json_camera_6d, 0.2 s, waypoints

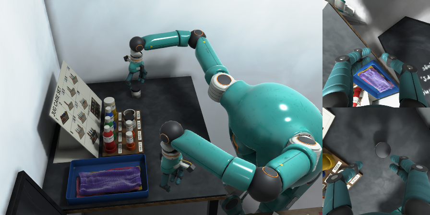R -131 -123 1802, -8 73 68, 64 -49 60, 63, tips 0 -41 145, 12 40 146, -12 39 146. L 35 260 1205, 2 79 61, -56 52 -65, 24, tips 0 21 145, 12 -20 146, -12 -21 146. Base. Camera 1110, -3 -79 -61
{"right": {"position": [-0.131, -0.123, 1.802], "rotation": [-0.766, -0.479, 0.428, 0.638, -0.485, 0.598], "gripper": 0.063, "thumb": [0.000, -0.041, 0.145], "index": [0.012, 0.040, 0.146], "middle": [-0.012, 0.039, 0.146]}, "left": {"position": [0.035, 0.260, 1.205], "rotation": [0.831, 0.329, -0.449, -0.556, 0.519, -0.650], "gripper": 0.024, "thumb": [0.000, 0.021, 0.145], "index": [0.012, -0.020, 0.146], "middle": [-0.012, -0.021, 0.146]}, "base": [0.000, 0.000, 0.000]}

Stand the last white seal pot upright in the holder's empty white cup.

{"right": {"position": [-0.130, -0.126, 1.825], "rotation": [-0.766, -0.482, 0.426, 0.638, -0.486, 0.597], "gripper": 0.064, "thumb": [0.000, -0.040, 0.145], "index": [0.012, 0.039, 0.146], "middle": [-0.012, 0.040, 0.146]}, "left": {"position": [0.035, 0.260, 1.204], "rotation": [0.831, 0.329, -0.449, -0.556, 0.518, -0.650], "gripper": 0.025, "thumb": [0.000, 0.022, 0.146], "index": [0.012, -0.020, 0.146], "middle": [-0.012, -0.021, 0.147]}, "base": [0.000, 0.000, 0.000]}
